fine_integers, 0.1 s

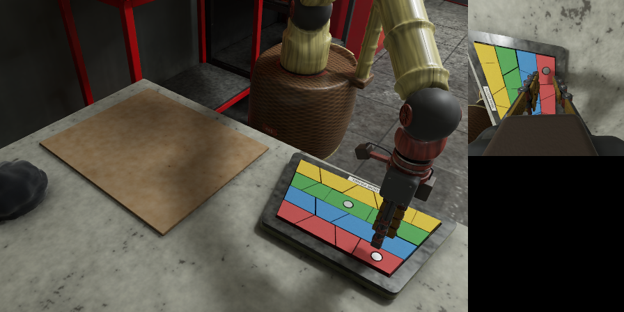R 562 524 107, 1 1 -100, 100 7 1, 31. Base. Camera 1137 609 709, -60 -49 -64, -65 76 2
56238,52414,10725,21393,22946,172,3148,0,0,0

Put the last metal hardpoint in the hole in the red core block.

56087,48434,14246,21394,22947,153,7151,-4,-1,0
